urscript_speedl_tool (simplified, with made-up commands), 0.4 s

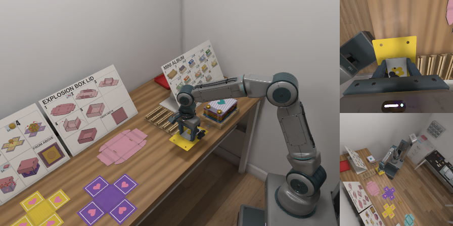R 40 831 847, 0 100 0, -74 0 67, 55. Base. Camera 924, -3 63 77, 100 5 0

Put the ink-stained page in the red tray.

speedl(in_tool([0.001, 0.001, -0.091, 0.00, 0.00, 0.00]), a=5)
rq_move(140)
set_base([0.000, 0.000, 0.000])
